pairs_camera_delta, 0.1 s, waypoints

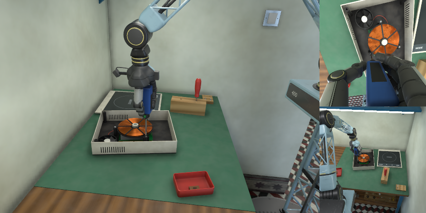R -65 2 858, 1 86 51, 19 -50 84, 36, tips 0 -27 175, 30 14 173, 0 32 178, -30 31 178. Base. Camera 557, 4 -90 -43

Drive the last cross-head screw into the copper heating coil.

position x=+0 y=-2 z=-1 rotation rx=+0.4 ry=-1.0 rz=-0.1 grip=-14 thumb thumb_x=+0 thumb_y=+27 thumb_z=-11 index index_x=+0 index_y=-1 index_z=+0 middle middle_x=+0 middle_y=-19 middle_z=-5 ring ring_x=+0 ring_y=-19 ring_z=-5 | base forward=+0 left=+0 turn_left=+0.0
